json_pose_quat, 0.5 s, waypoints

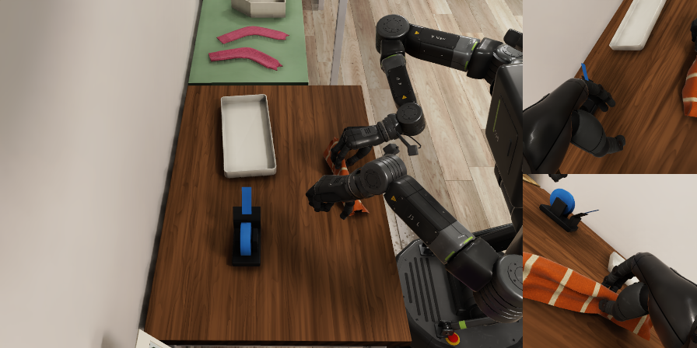R 499 -32 53, 46 9 -88, 86 18 47, 11, tips 14 31 126, 24 57 126, 6 57 126, -10 42 57, -22 41 52. L 545 199 138, 0 0 -100, -87 49 0, 49, tips 15 -15 124, 24 -79 126, 6 -78 125, -10 -40 66, -21 -39 59. Base. Camera 664 954 1078, 4 -68 -74, -100 -5 -1
{"right": {"position": [0.499, -0.032, 0.053], "rotation": [0.153, 0.612, 0.753, 0.187], "gripper": 0.011, "thumb": [0.014, 0.031, 0.126], "index": [0.024, 0.057, 0.126], "middle": [0.006, 0.057, 0.126], "ring": [-0.010, 0.042, 0.057], "little": [-0.022, 0.041, 0.052]}, "left": {"position": [0.545, 0.199, 0.138], "rotation": [0.001, 0.505, -0.863, 0.001], "gripper": 0.049, "thumb": [0.015, -0.015, 0.124], "index": [0.024, -0.079, 0.126], "middle": [0.006, -0.078, 0.125], "ring": [-0.010, -0.040, 0.066], "little": [-0.021, -0.039, 0.059]}, "base": [0.000, 0.000, 0.000]}

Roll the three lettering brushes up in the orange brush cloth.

{"right": {"gripper": 0.000, "thumb": [0.015, 0.044, 0.122], "index": [0.023, 0.051, 0.124], "middle": [0.006, 0.053, 0.124], "ring": [-0.011, 0.042, 0.057], "little": [-0.021, 0.041, 0.052]}, "left": {"thumb": [0.014, -0.015, 0.124], "index": [0.024, -0.079, 0.125], "middle": [0.006, -0.079, 0.125], "ring": [-0.010, -0.041, 0.066]}}
